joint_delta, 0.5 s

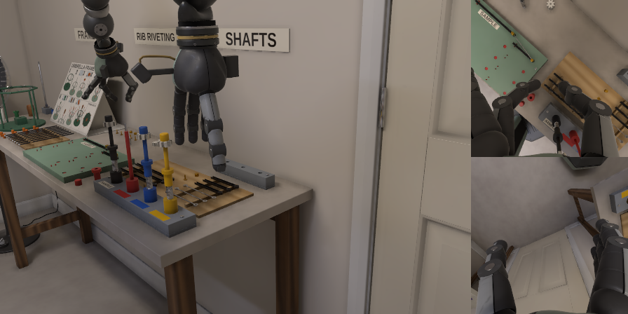R joints -39 133 22 112 -54 21 52, 483 -373 274, 0 0 -100, 0 100 0, 126, tips 0 -75 145, 23 74 147, 0 74 147, -23 74 147. L joints 127 33 -144 135 -71 -9 -32, 420 330 240, 17 40 -90, 87 -50 -6, 25, tips 0 22 145, 23 -102 130, 0 -21 147, -23 -103 129. Torso joints 834. Base. Camera 325 -989 465, 30 90 -32, 94 -33 -4

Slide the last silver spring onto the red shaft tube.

R501500500500499500500500 L471758472432448330234501t500500500i500500500m500500500r500501500 B500500500
